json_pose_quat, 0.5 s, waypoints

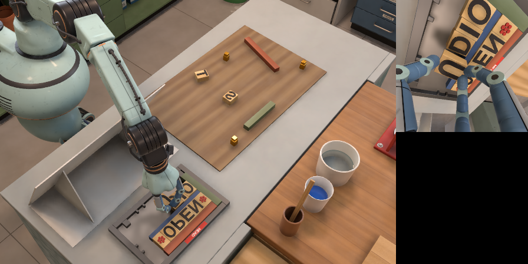R -231 -702 68, -3 -21 -98, -10 -97 22, 30, tips 0 -47 146, 8 7 147, -9 6 147. Base. Camera -647 -1108 1116, 49 37 -79, 61 -80 1
{"arm": {"position": [-0.231, -0.702, 0.068], "rotation": [0.108, 0.993, -0.051, -0.010], "gripper": 0.030, "thumb": [0.000, -0.047, 0.146], "index": [0.008, 0.007, 0.147], "middle": [-0.009, 0.006, 0.147]}, "base": [0.000, 0.000, 0.000]}

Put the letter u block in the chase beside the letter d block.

{"arm": {"position": [-0.235, -0.704, 0.063], "rotation": [0.114, 0.992, -0.044, -0.007], "gripper": 0.015, "thumb": [0.000, -0.035, 0.144], "index": [0.009, 0.000, 0.146], "middle": [-0.010, -0.001, 0.145]}}
